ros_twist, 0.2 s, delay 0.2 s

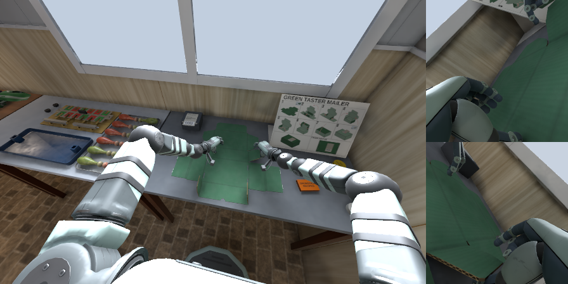R 670 -120 43, 35 22 -91, 77 49 41, 33, tips 11 8 104, 12 70 105, 5 37 62, -8 34 56. L 662 96 28, 38 -20 -91, -80 42 -43, 49, tips 12 -9 104, 18 -70 106, 4 -70 105, -10 -70 102. Base. Camera 131 16 697, 64 14 -76, 21 -98 0

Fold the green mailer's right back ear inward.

right_twist: {linear: {x: -0.004, y: 0.164, z: 0.030}, angular: {x: 0.00, y: 0.00, z: 0.00}}
right_gripper: {position: 0.032}
right_thumb: {thumb_x: 0.000, thumb_y: 0.000, thumb_z: 0.000}
right_index: {index_x: 0.000, index_y: 0.000, index_z: 0.000}
right_middle: {middle_x: 0.000, middle_y: 0.000, middle_z: 0.000}
right_ring: {ring_x: 0.000, ring_y: 0.000, ring_z: 0.000}
left_twist: {linear: {x: 0.000, y: 0.000, z: 0.000}, angular: {x: 0.00, y: 0.00, z: 0.00}}
left_gripper: {position: 0.053}
left_thumb: {thumb_x: 0.000, thumb_y: 0.000, thumb_z: 0.000}
left_index: {index_x: 0.000, index_y: 0.000, index_z: 0.000}
left_middle: {middle_x: 0.000, middle_y: 0.000, middle_z: 0.000}
left_ring: {ring_x: 0.000, ring_y: 0.000, ring_z: 0.000}
cmd_vel: {linear: {x: 0.000, y: 0.000}, angular: {z: 0.00}}
